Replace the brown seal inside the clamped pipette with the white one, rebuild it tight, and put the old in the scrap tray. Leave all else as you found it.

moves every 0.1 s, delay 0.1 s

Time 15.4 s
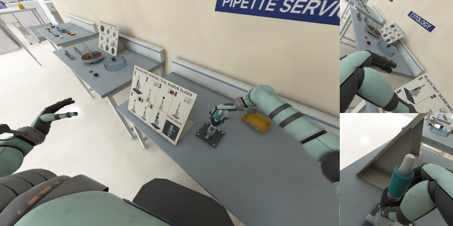C551 R554616331470588462422500563027t512518604i518557605m503558605e607576265 L411573319577509563564491424081t513510603i518411604m503411605e390574201

R499497501500470500500
R500497500500481499500
R501497500500490499500
R501497500500496500500
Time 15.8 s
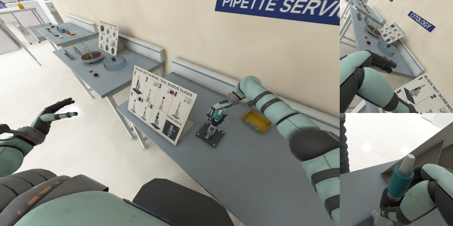C551 R555616330490588453402500520026t512518604i518557605m503558605e591571278 L411573319577509563564491424081t513510603i518411604m503411605e390574201

hold
hold
R501497500500501500500t501519495i499487496m500493498
R502497499500503500500t500502500i500499500m500499500
R502497499500505500500t500499500i500501500m500501500
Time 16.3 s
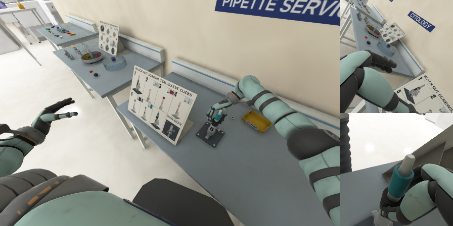C551 R554616330491588453402500518027t512518604i518557605m503558605e590571278 L411573319577509563564491424081t513510603i518411604m503411605e390574201

R502497499499508500500t500498500i500501500m500501500e509506492
R503497498499520500500i500501499m500502499
R503498498500533500500t500498500i500502500
R504499496500545500500t501494500i500508500m500508500
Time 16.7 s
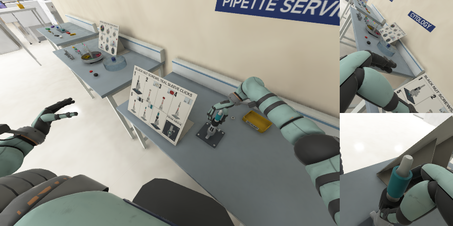C551 R555616330486587453404500529031t511516604i518559606m503560605e596574273 L411573319577509563564491424081t513510603i518411604m503411605e390574201

R504499495500554500500i499510499m500509500
R503499495500557500500i499507499m500506500
R501499495500557500500i499503500m500502500e529502460
R498500494501554501500e511517469
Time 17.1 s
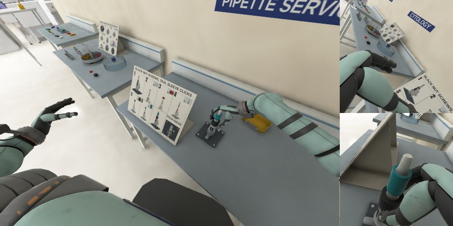C551 R555616330458588478455502590045t512511604i518568605m503569605e615578253 L411573319577509563564492424081t513510603i518411604m503411605e389574201

R497499495501553501500t501500500i500499500e495531479
R499498496501555500500i500499500e480536493
R500498497501558500500t500501500
R499497498501554500500
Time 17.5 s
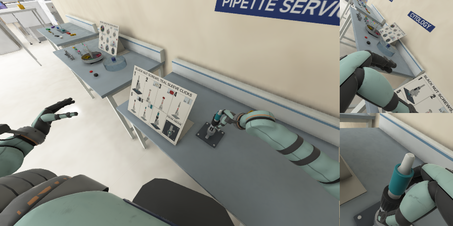C551 R554616330455588515535501594046t513510604i518568605m503568605e614589245 L411573320577509563564492424081t513510603i518411604m503411605e390574201

R498498499501546499500t500502500i500499500m500499500
R498499499500535498500t500505500i500495500m500495500e444536511
R499499499500525498500t500505500e444534502
R500500498499517499500i500495500m500495500
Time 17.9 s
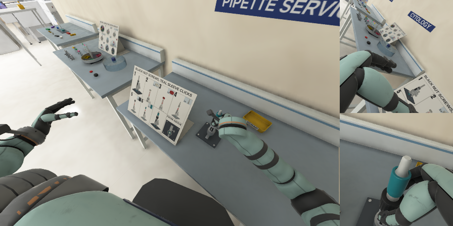C551 R555615330474587542586501551043t513512604i518567605m503567605e594605250 L411573319577509563564491424081t513510603i518411604m503411605e390574201

R500500498499510499500t500504500i500495500m500495500e471513498
Ri500495500m500495500
R501500499500498499500t500503500i500495500m500495500
R501500499500491499500t500504500i501500500m500501500
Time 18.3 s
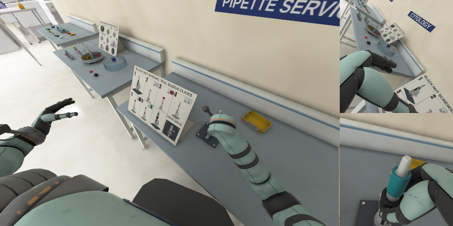C551 R555615330482587546593501536033t513516604i517562605m503562605e581612249 L411573320577509563564491424081t513510603i518411604m503411605e390574201

R501500499500485500500t500501500i500498500m500499500
R502499500499475500500t500508498i500493498m500498499
R503499501499466500500t501514497i499488497m500494498
R502500501499456501500t501517496i499486497m501493498
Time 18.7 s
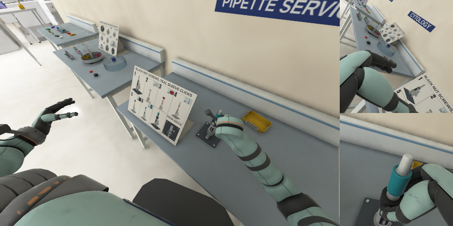C551 R555616330473588540583500556030t513518604i518561606m503561605e593607248 L411573320577509563564491424081t513510603i518411604m503411605e390575201

R501499501499446501500t501518496i499486497
R501499501499441501500t501517496m501493499
R501499502500441501500t501516496i500485496
R500499503500442501500t501515496m500492498
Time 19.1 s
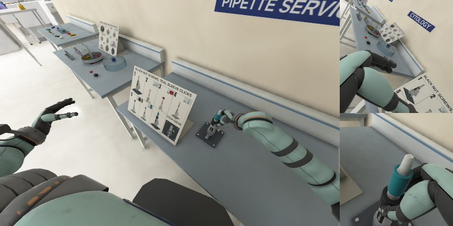C551 R554616330454588509521501598028t513520604i518561606m504561605e613590244 L411573320577509563564492424081t513510603i518411604m503411605e389575201

R499499503500442501500
R498498502500441502500e471492545
R497498501500441502500
R496498500500447501500
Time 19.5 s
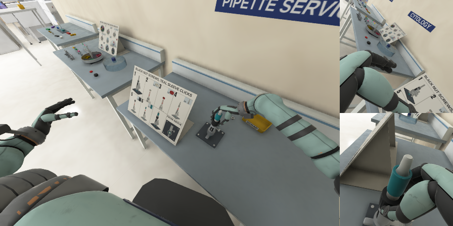C551 R555616330463588470438501579028t513520604i519560605m503560605e610581258 L411573319577509563564491424081t513510603i518411604m503411605e390574201

R497498499500456500500t502515496i499487497m500493498
R498498498501470500500t501507499i499494499m500497499
R499498498501482499500t500501500i500501500m500501500
R500498498500494499500t500499500m500502500
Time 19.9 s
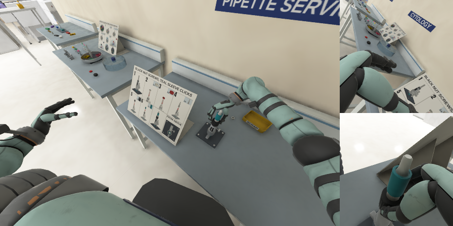C551 R555615330486587453404499528028t513519604i518560605m503559605e592574275 L411573319577509563564491424081t513510603i518411604m503411605e390574200

R501498498500505499500t500499500i501502500m500502500
R501499497500518500500t500499500i500502500m500503500
R502499497500530500500t500497500i500504500m500504500
R503499497500542500500t501493500i500506500m500506500
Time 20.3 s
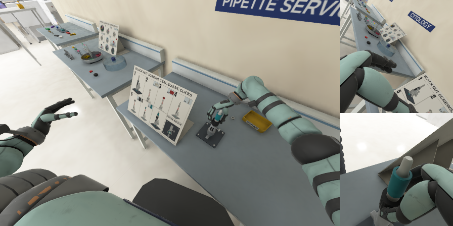C551 R555615330485588454405500531033t512516604i518562606m503562605e595574274 L411573319577509563564491424081t513510603i518411604m503411605e390574200

R504499497500552500500t501494500i500505500
R504499496500558500500
R502499495501559500500e532506454
R499499494501557501500e514517464
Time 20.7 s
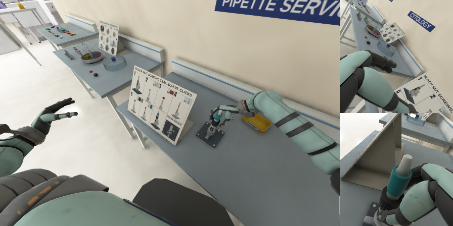C551 R555616330463588470441502581043t513511604i518567606m503567605e613581254 L411573319577509563564491424081t513510603i518411604m503411605e389574201

R498499495501555501500m501500500e496530476
R498498496501557501500e480537490
R498498497501559500500
R499497498502555499500
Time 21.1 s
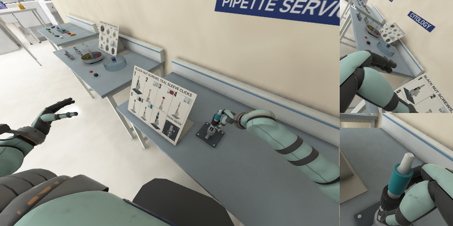C551 R554616330454588514532502595045t513510604i518568606m504568605e613592244 L411573320577509563564492424081t513510603i518411604m503411605e389574201

R499497499502547499500t500501500i499499500
R498498499500536499500t500505500i499495500m500495500
R498499498499526499500
R499500498499517499500t500505500i500495500m500495500e461518502
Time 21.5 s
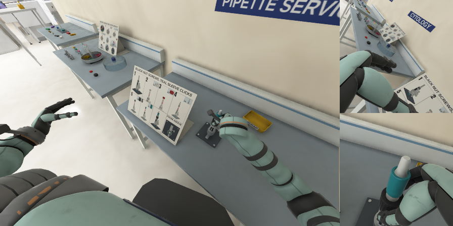C551 R555615330474587542586501551043t513511604i518567606m504567605e593606249 L411573319577509563564491424081t513510603i518411604m503411605e390574201

R500500498500510499500t500504500i500494500m500495500
R500500499500504499500t499504500i500494500m500495500e486506499
R501500499499499499500t499504500i500499500m500495500
R501499499499492500500t500504500m499500500
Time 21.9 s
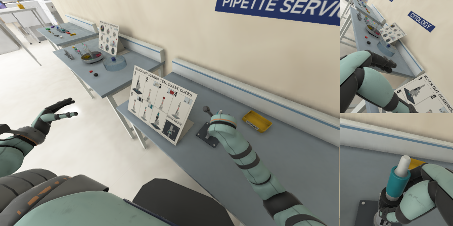C551 R555615330482587546593500536032t513517604i518561606m504561605e581612249 L411573319577509563564491424081t513510603i518411604m503411605e390574201

R501499500500485500500i500495499m500499500
R502499500500476500500t500510498i500489498m500497499
R502499501500467500500t501516496i500485497m500493498e554472492
R502500501500457500500t501518495i500485496m500493498
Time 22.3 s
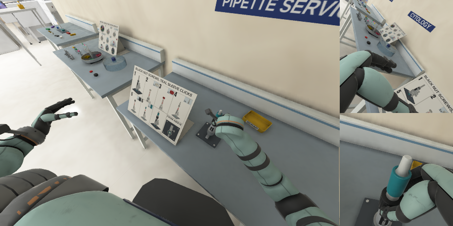C551 R555615330473588540583500555030t513518605i518561606m503560605e592608248 L411573319577509563564491424081t513510603i518411604m503411605e390574201

R502500501499447501500t502518495i499484496m500492498
R501500502499442501500
R500500502499442501500
R500500502500442501500e506474519
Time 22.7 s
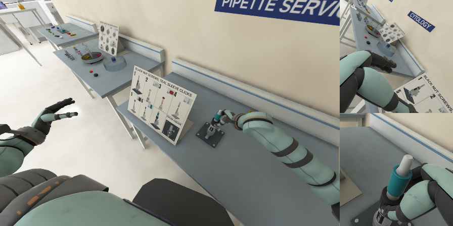C551 R555616330454588510523501597027t513520604i518560606m503560605e613590244 L411573320577509563564492424081t513510603i518411604m503411605e389574201

R499499503500442501500
R498499502500441501500
R497499501500441501500
R496498500500446501500
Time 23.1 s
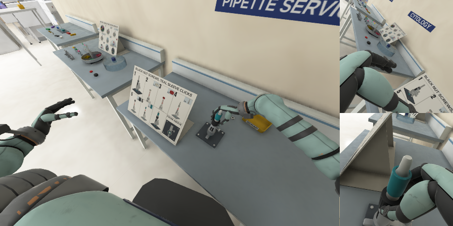C551 R555615330462588471440501580027t513520604i518560606m503560605e611581257 L411573319577509563564491424081t513510603i518411604m503411605e390574201

R497498499500455500500
R498498498500468500500
R499499498500480499500
R500499497500490499500
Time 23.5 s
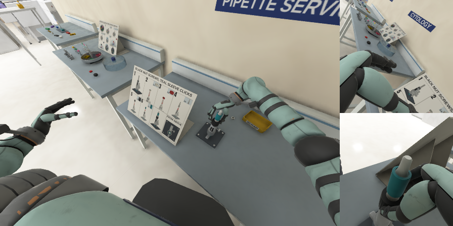C551 R555615330487587453403499526027t513519604i517560606m503559605e593573275 L411573319577509563564491424081t513510603i518411604m503411605e390574200

R500498497
hold
hold
Ri500486496
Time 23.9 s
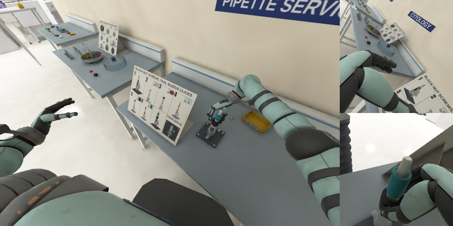C551 R555615330492587452401500517028t512519604i517559606m503559605e589572278 L411573319577509563564491424081t513510603i518411604m503411605e390574200

R501499498500501500500t501509498i500493498m501497499
R501499498500503500500t500499500i500501500m500501500
R501499498500506500500
R501499498500509500500t500498500i500502500m500502500
R502499498500520500500t500498500i500502500m500502500
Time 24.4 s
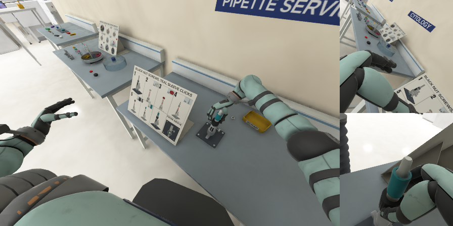C551 R555615330490587453402500521031t511517604i518561606m503560605e591572277 L411573319577509563564491424081t513510603i518411604m503411605e390574200

R503499498500533500500t501497500i500503500m500503500
R503499497500546500500t501493500i500507500m500507500
R504499496500555500500t501495500e544520447
R504499495501558500500e538513448
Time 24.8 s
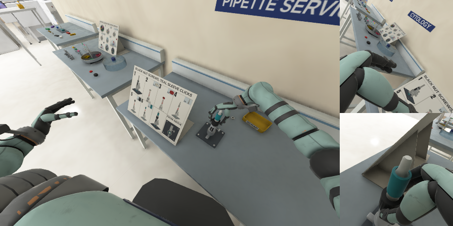C551 R555615330471588462422501563037t512514604i518564606m503564605e605579264 L411573319577509563564491424081t513510603i518411604m503411605e390574200

R502499495501559500500e528506457
R499498494501557501500e514510470
R497498495501555501500e497522483
R497498497501557501500
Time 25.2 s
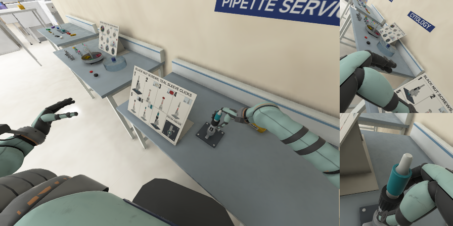C551 R555616330453588498498501600045t512511604i518568606m503568605e617583246 L411573320577509563564492424081t513510603i518411604m503411605e389574201

R499497498501558500500
R499497498501553499500
R498498498501545499500t500503500i500498500m501497500
R498499498501533499500t500506500i500495500m501495500e448531510
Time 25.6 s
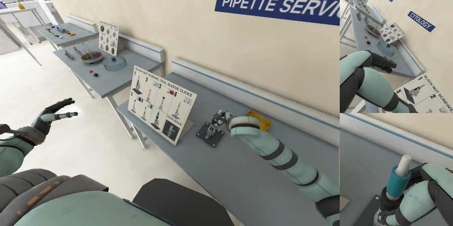C551 R555615330465587534572501570045t512511604i518569606m503568605e604598248 L411573319577509563564491424081t513510603i518411604m503411605e390574201

R499499499500523498500m500495500e450528503
R500499499499515499500t500505500i500495500m500495500
R500500498499508499500t500504500i500494500m500495500e474513499
R501500499499502499500t500504500i500494500m500495500
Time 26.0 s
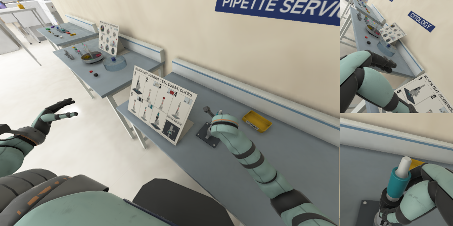C551 R555615330481587545593501538035t512516604i518564606m503563605e585609250 L411573319577509563564491424081t513510603i518411604m503411605e390574201

R501500499500497499500i500498500m500494500e499502497
R501500500500490500500i500497499m500499499
R501499500500483500500t501509498i500493498m500497499
R502499500500474500500t501516496i500488497m500495498
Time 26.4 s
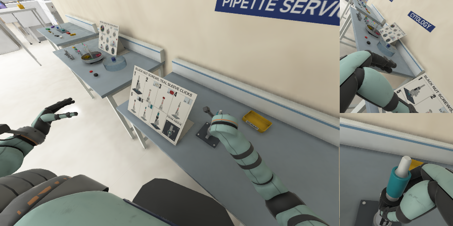C551 R555615330481587545592500539030t513518605i518561606m503560606e585610249 L411573319577509563564491424081t513510603i518411604m503411605e390574201

R502500501500464500500t502518495i500486497m500494498
R502500501499453500500t501518495i499486497m500493498
R502500502498445500500
R501500502499442501500i499485496
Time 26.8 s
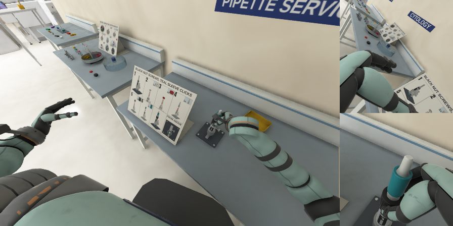C551 R555615330461588527557500582028t513520604i518561606m503560605e606599245 L411573320577509563564492424081t513510603i518411604m503411605e390574201

R501500502500441501500m501492498
R501500503500442501500e501477523
R500499504499442501500
R498499503499441502500
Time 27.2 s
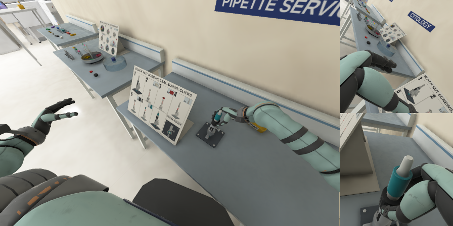C551 R555615330455588487474501597027t513520604i518560605m503560605e615584249 L411573319577509563564491424081t513510603i518411604m503411605e390574201

R497499502500441502500
R497498500501449501500
R497498499500459500500t500514497i499489498m500495499
R498498498500472499500t500505499i500496499m500498499
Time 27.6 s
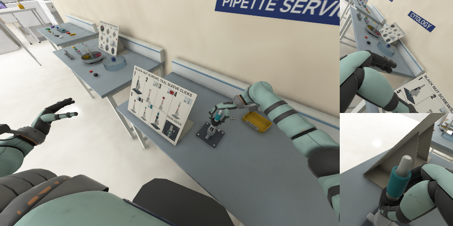C551 R555615330474587459415500552028t513519604i518560605m503559605e600577270 L411573319577509563564491424081t513510603i518411604m503411605e390574201

R499498498500484499500t500499500i500501500m500501500
R500499498500496500500i500502500m500502500
R501499498500507500500t500499500i500502500m500502500
R502499498500520499500t500499500i500503500m500503500
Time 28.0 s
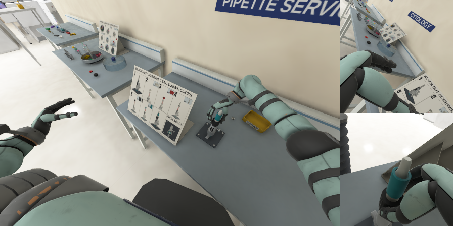C551 R555615330491587452402500519031t513517604i518561605m503560605e590572277 L411573319577509563564491424081t513510603i518411604m503411605e390574200

R502499498500532500500t501495500i500505500m500505500
R503499497500544500500t501493500i500506500m500506500
R504499496500554500500
R504499495501559500500t500497500e540514447
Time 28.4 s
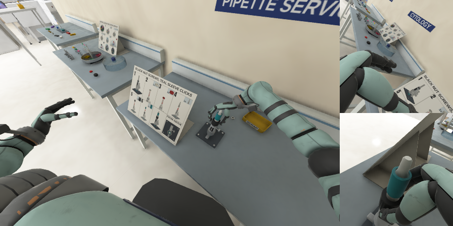C551 R555615330472588461421501561039t513513604i518566605m503565605e605579265 L411573319577509563564491424081t513510603i518411604m503411605e390574200

R502499494501559500500e529509455
R499498494501557501500e515510468
R498498495501555501500i499500500e498520482
R498499497501556501500
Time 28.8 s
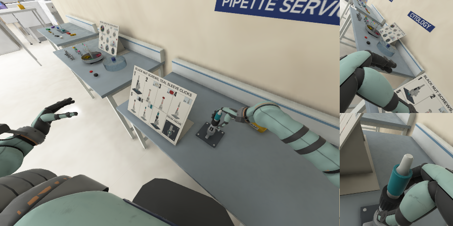C551 R555616330454588492485502599045t513510604i518568605m503568605e617583246 L411573319577509563564492424081t513510603i518411604m503411605e389574201

R499498498501558500500
R499497499501554499500
R499497499501546499500t500502500i500498500m500499500
R498499499501535499500t500506500i500495500m500495500
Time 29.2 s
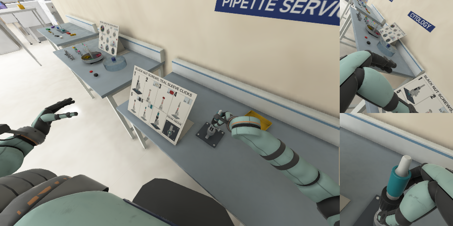C551 R555615330465587534570501571045t513510604i517568605m503568605e605598248 L411573320577509563564492424081t513510603i518411604m503411605e390574201

R499499499500524498500e450528504
R500500498499515498500i500495500m500495500e458523499
R500501498499509499500t500504500i500495500m500495500
R501500499499503500500t500503500i500494500m500495500e487506498
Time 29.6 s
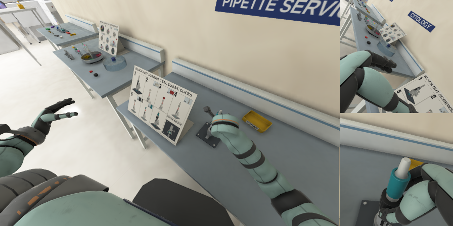C551 R555615330481587545592500539035t513515604i517564605m503563605e585610250 L411573319577509563564491424081t513510603i518411604m503411605e390574201

R501499499499497500500t499503500i500499500m500495500e497503497
R501500499500491499500t499499500m500495500
R501500500500484499500t500505499i500495499m500499499
R501499500500474500500t501512498i500489498m501497499
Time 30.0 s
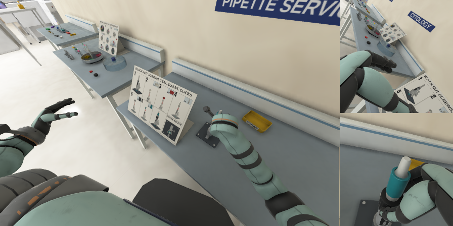C551 R555615330480587544591500541031t513517604i517562606m503560605e584611249 L411573319577509563564491424081t513510603i518411604m503411605e390574201

R502499501500465501500t501513498
R502500501499455501500m501496499
R501500501499446500500t501513497i499489498m500495499
R501500502499442501500t501514496i499488497m500494498
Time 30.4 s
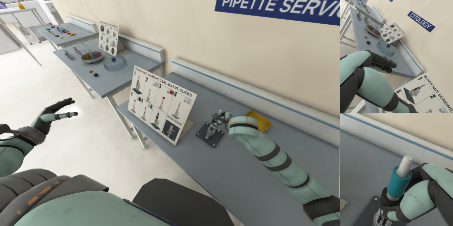C551 R555615330461588528559500581028t513519604i518560606m504560605e605599245 L411573320577509563564492424081t513510603i518411604m503411605e390574201

R501499503499441501500t501515496i499486496m500492498
R500499503500442501500
R499499503500442502500e484488534
R498498503500441502500m501493499
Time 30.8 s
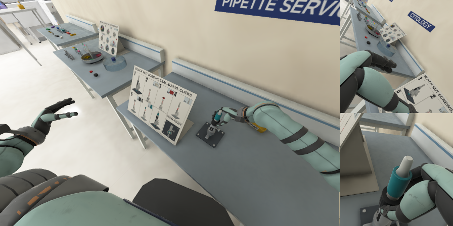C551 R555615330454588488476501597028t514520604i518560605m503560605e616583248 L411573319577509563564491424081t513510603i518411604m503411605e389574201

R497498502500441501500
R497498500500448501500
R497498499500458500500
R498498498501471500500
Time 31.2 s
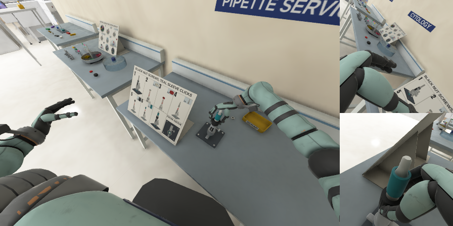C551 R555615330477587457411500546028t514519604i518560605m504560605e600577269 L411573319577509563564491424081t513510603i518411604m503411605e390574200

R499498498500483499500
R500498498500492499500
hold
Rt501515496i500490497m500495498
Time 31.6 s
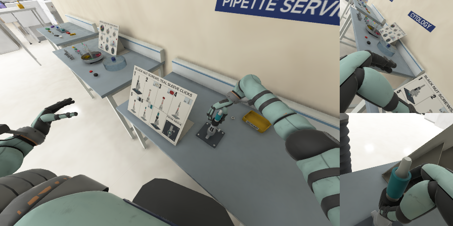C551 R555615330491587452401500517028t513519604i518559605m504559605e589572278 L411573319577509563564491424081t513510603i518411604m503411605e390574200

R501498498500500500500t501517495i499488497m500494498
hold
Rt501515497i499490498m500495499
R501498498500502500500t501506499i500496499m500498499
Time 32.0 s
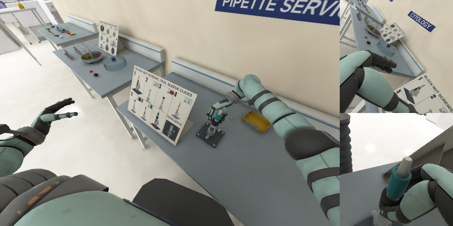C551 R555615330492588452401500516028t513519604i517559605m503560605e589572278 L411573319577509563564491424081t513510603i518411604m503411605e390574200

R501498498500503500500t500499500i501500500m501500500
R501499498500504500500t500499500i501501500m500501500
R501499498500507500500t501498500i500502500m500502500
R502498498500518500500t501498500i500502500m500502500
